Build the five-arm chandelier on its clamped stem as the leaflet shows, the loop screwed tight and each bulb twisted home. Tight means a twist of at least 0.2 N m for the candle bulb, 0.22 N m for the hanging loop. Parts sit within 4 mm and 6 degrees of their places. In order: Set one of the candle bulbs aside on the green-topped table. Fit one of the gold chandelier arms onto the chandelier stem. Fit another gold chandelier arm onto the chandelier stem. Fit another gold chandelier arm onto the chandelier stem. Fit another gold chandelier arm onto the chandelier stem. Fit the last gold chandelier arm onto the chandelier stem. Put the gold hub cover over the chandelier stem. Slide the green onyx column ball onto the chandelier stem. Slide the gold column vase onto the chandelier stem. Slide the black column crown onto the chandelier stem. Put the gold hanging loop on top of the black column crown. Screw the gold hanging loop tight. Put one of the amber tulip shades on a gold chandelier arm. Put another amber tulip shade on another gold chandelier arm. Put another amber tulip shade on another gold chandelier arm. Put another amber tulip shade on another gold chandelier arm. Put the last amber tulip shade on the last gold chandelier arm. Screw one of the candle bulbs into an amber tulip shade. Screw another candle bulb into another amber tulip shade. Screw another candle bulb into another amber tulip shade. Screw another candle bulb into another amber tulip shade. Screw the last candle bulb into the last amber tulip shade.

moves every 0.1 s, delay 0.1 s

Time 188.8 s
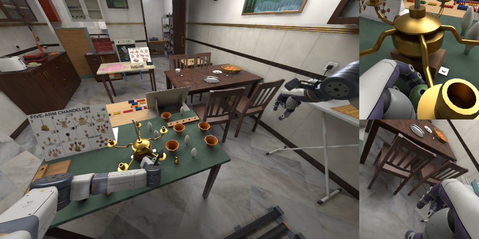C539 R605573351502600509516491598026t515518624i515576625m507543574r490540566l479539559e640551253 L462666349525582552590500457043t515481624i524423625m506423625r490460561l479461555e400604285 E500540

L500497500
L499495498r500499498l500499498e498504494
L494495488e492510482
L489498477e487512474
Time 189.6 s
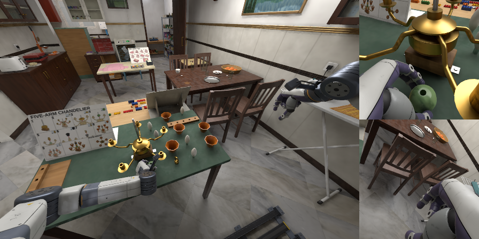C539 R605573351502600509516491598026t515518624i515576625m507543574r490540566l479539559e640551253 L458664340525582552590500457043t515481624i524423625m507424625r490458557l478459551e395608275 E500540

hold
hold
L498489502
L496476505500501500500
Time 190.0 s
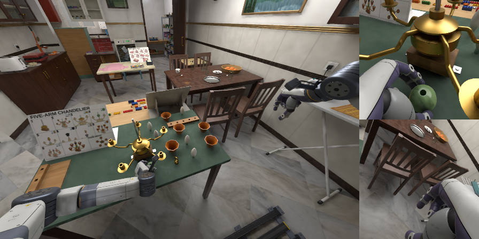C539 R605573351502600509516491598026t515518624i515576625m507543574r490540566l479539559e640551253 L458664340525582552590500457043t515481624i524423625m507424625r490458556l478458551e394607275 E500540

L493460510e488482506
L492448512500502500500e486476509
L491441514500503500500e485473509
L491441513e486473509
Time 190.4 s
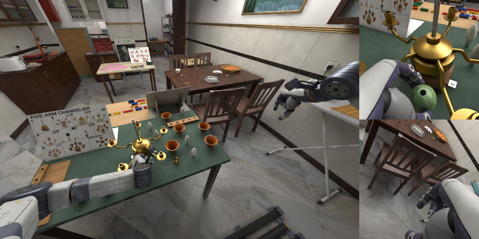C539 R605573351502600509516491598026t515518624i515576625m507543574r490540566l479539559e640551253 L455646344526582551589500455043t515481624i524423625m507424625r490458556l478458551e388598278 E500540

L490441514500502500500e488473509
L491441514500503500500e489473508
L491441514500503500500e491473508
L491442513500502500500t503486498r500499500e493474508
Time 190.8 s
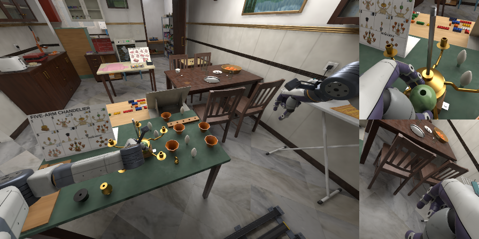C539 R605573351502600509516491598026t515518624i515576625m507543574r490540566l479539559e640551253 L451621350528582550587500451043t515481624i524423625m507424625r490458556l478458551e384587281 E500540

L491442513500502500500e494474508
L490441514500503500500e495474508
L490441514e497474509
L490445514500502500500e498476508
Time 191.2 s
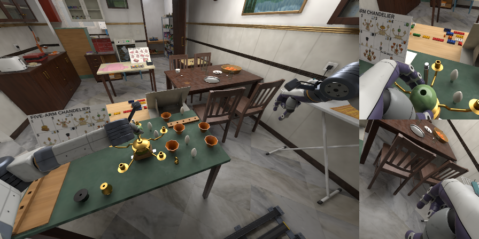C539 R605574351502600509516491598026t515518624i515576625m507543574r490540566l479539559e640551253 L447597355530582549586500449042t516481624i524423625m507424625r490457556l478458551e382576285 E500540

L489461517501503500500e499483504
L486481520e495490498
R500500500 L486502520500502500500
L488513516
